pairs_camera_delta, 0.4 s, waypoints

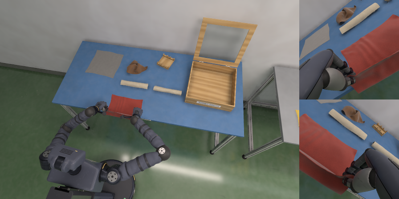R -117 128 1547, -7 39 92, 13 -91 39, 0, tips 15 36 125, 21 49 125, 4 47 125, -13 47 121, -27 48 110. L -365 85 1578, 16 43 89, -27 89 -38, 0, tips 15 -39 125, 21 -51 126, 3 -48 126, -13 -47 122, -28 -49 109. Base. Camera 2341, -4 -47 -88

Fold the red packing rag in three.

R: position x=+6 y=-16 z=+16 rotation rx=-14.3 ry=-2.3 rz=+2.2 thumb thumb_x=+1 thumb_y=+8 thumb_z=-2 index index_x=-1 index_y=-8 index_z=-3 middle middle_x=+0 middle_y=-3 middle_z=-2 little little_x=+0 little_y=+0 little_z=+0 | L: position x=+5 y=-16 z=+16 rotation rx=-14.4 ry=-2.7 rz=+1.8 thumb thumb_x=+1 thumb_y=-12 thumb_z=-4 index index_x=-1 index_y=+7 index_z=-3 middle middle_x=+1 middle_y=+3 middle_z=-1
